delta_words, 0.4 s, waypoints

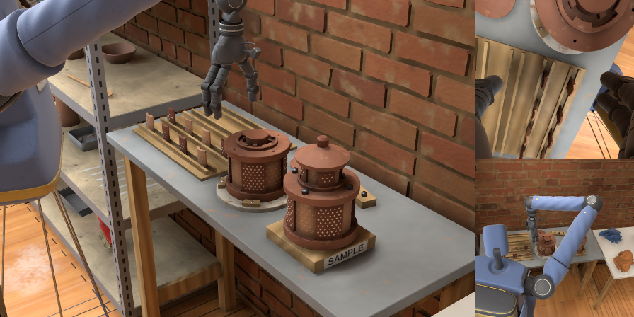R -33 631 1572, -3 100 -4, -66 -4 -75, 126, tips 0 -80 177, 15 68 178, -15 70 178. Base. Camera 826, -1 45 89, 100 3 0

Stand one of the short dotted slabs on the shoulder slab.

R left 22 down 76 away 43 cw 13 tipleft 1 close 31t500515499i500481500m500481500 B500500500
